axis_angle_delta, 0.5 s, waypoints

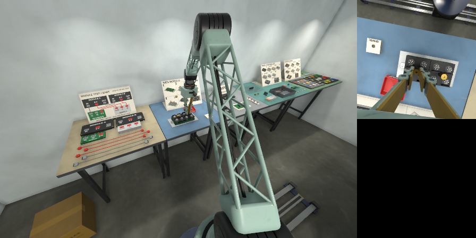R 889 -298 935, 0 0 -100, -5 100 0, 18. Camera 59 174 1594, 72 -32 -62, -41 -91 0

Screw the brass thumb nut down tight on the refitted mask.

position: 0.0 0.0 0.0; rotation: 0.00 0.00 1.00 11.3; gripper: 2.9
